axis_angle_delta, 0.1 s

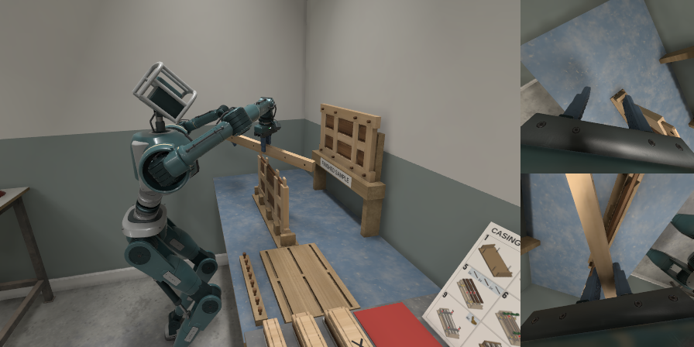R 482 38 345, 0 17 -99, -81 -57 -10, 22. L 407 402 294, 40 10 -91, 66 -72 21, 59. Base. Camera 175 -1278 692, 19 92 -33, 98 -22 -3

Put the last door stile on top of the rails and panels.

right position: 0.1 -0.8 0.2; rotation: -0.27 0.17 -0.95 9.0; gripper: 0.0
left position: 0.0 0.0 0.0
